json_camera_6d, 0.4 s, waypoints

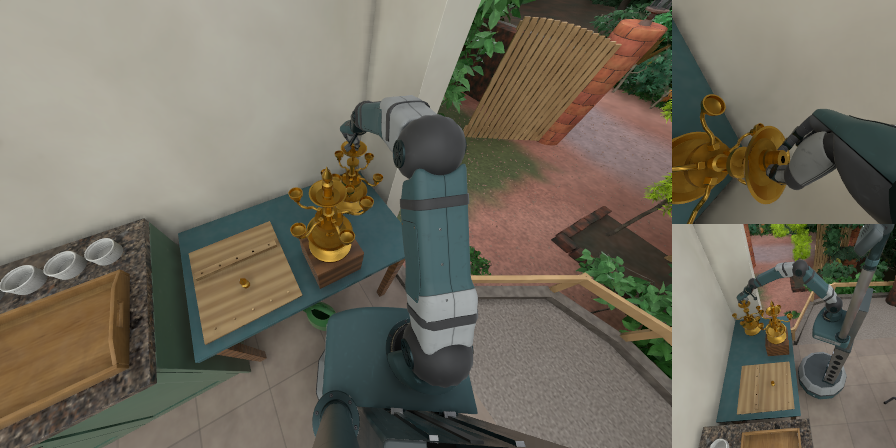R 70 -306 868, 30 32 90, -59 -68 44, 10, tips 17 29 124, 16 64 125, 7 45 63. Base. Head 3 56. Camera 895, 0 -56 -83
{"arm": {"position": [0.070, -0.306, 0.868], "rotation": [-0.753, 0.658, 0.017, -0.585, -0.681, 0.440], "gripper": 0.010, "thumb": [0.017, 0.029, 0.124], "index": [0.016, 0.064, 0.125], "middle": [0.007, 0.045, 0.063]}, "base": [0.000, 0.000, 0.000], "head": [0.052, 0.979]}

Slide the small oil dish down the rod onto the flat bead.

{"arm": {"position": [0.069, -0.290, 0.891], "rotation": [-0.753, 0.658, 0.019, -0.585, -0.682, 0.440], "gripper": 0.000, "thumb": [0.017, 0.045, 0.119], "index": [0.018, 0.047, 0.120], "middle": [0.007, 0.045, 0.063]}, "base": [0.000, 0.000, 0.000], "head": [0.052, 0.979]}
